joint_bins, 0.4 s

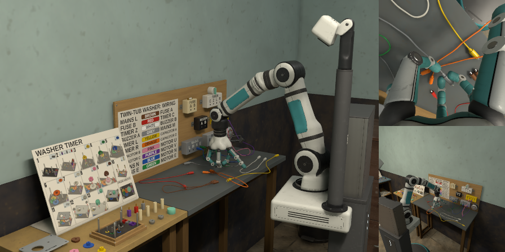R joints 17 14 113 -5 54 -80, 506 -149 49, -2 -6 -100, 40 91 -7, 21, tips 0 -17 132, 113 -37 129, 12 16 134, -12 14 134, -113 -37 129. Torso joints 528. Base. Camera -268 1811 721, 42 -88 -22, -90 -43 0

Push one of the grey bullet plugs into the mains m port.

125 125 132 128 127 129 9 128 128 128 128 128 128 127 126 126 130 127 127 128 128 128 128 128 128 128
